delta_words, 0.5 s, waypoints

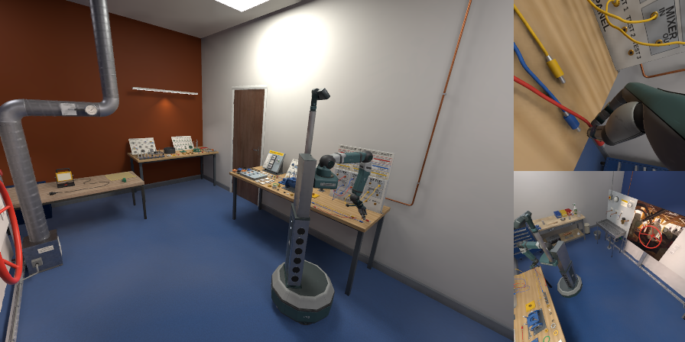R 993 880 1686, 27 91 -32, 74 2 67, 0, tips 15 39 125, 16 55 127, 6 44 66. Base. Camera 1711, 2 28 96, 100 -5 0

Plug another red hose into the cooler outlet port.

R left 26 down 23 near 25 cw 3t501509497i502488496m500500500 B500500500
